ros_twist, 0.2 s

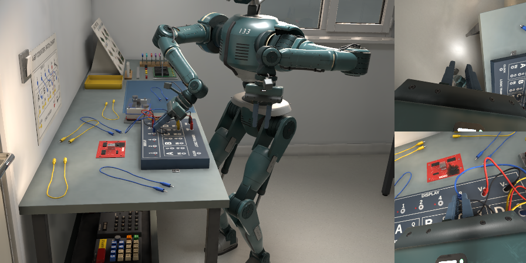R 505 22 74, 62 -37 -69, -51 -86 0, 10. L 384 434 185, 12 9 -99, 57 -82 -1, 26. Base. Camera 1304 1274 628, -58 -73 -36, -79 61 4

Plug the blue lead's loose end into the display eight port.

right_twist: {linear: {x: 0.001, y: 0.002, z: -0.023}, angular: {x: 0.00, y: 0.00, z: 0.00}}
right_gripper: {position: 0.000}
left_twist: {linear: {x: 0.000, y: 0.000, z: 0.000}, angular: {x: 0.00, y: 0.00, z: 0.00}}
left_gripper: {position: 0.026}
cmd_vel: {linear: {x: 0.000, y: 0.000}, angular: {z: 0.00}}
